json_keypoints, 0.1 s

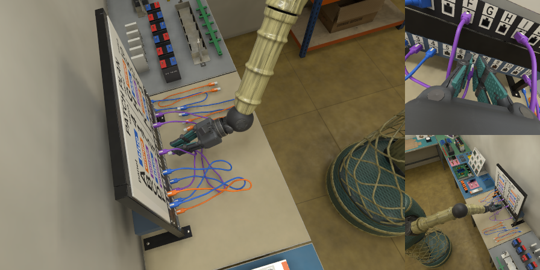R 978 -379 948, 93 -17 -32, -18 -98 0, 12. Base. Camera 981 39 1757, -11 -46 -88, -89 43 -12
{"arm": {"points": [865.9, -358.3, 985.7, 980.8, -363.3, 947.8, 974.8, -395.2, 947.7]}, "base": [0.0, 0.0, 0.000]}

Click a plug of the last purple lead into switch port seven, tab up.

{"arm": {"points": [866.7, -357.9, 986.1, 980.2, -369.0, 947.6, 976.6, -388.6, 947.6]}}
